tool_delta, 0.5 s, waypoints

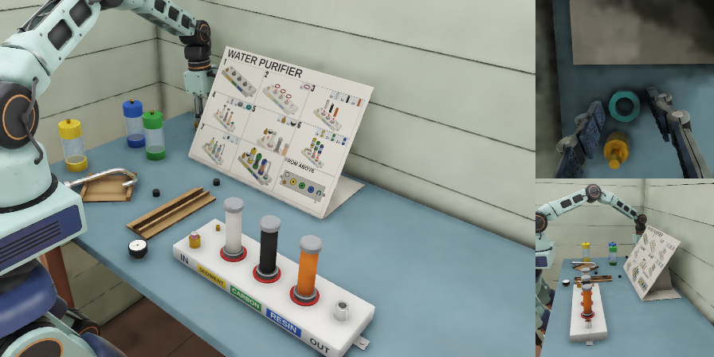R -149 607 1271, 13 99 -6, -40 0 -92, 57. Base. Camera 1471, 2 52 85, 100 -4 0

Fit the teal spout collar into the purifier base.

R500500500500500500476
